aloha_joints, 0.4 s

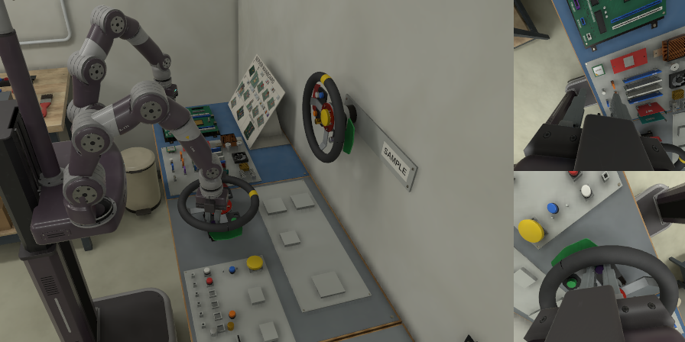R joints -1 18 36 101 0 25 114, 407 -180 969, 0 0 -100, -92 38 0, 16. L joints 37 13 18 112 0 37 23, 333 392 1063, 1 0 -100, 87 -50 1, 46. Torso joints 785. Base. Camera 247 -1178 1951, 23 76 -61, 96 -28 2
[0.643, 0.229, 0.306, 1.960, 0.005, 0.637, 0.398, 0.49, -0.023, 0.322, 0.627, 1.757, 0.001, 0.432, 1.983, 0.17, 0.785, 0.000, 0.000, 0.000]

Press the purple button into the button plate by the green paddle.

[0.640, 0.232, 0.305, 1.957, 0.004, 0.639, 0.403, 0.49, -0.020, 0.355, 0.639, 1.738, 0.003, 0.407, 1.979, 0.00, 0.785, 0.000, 0.000, 0.000]
